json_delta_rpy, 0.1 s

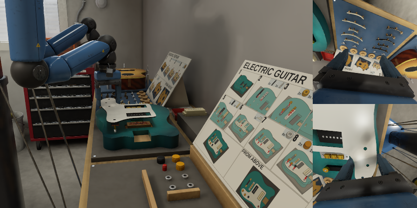R 301 -42 977, 0 0 -100, -99 -13 0, 69. L 352 286 1065, 37 0 -93, 0 100 0, 94. Base. Camera 151 -1036 1260, 32 90 -28, 94 -33 1

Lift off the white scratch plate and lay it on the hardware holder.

{"right": {"position": {"x": -0.6, "y": -10.6, "z": -0.4}, "grip": 0.57}}
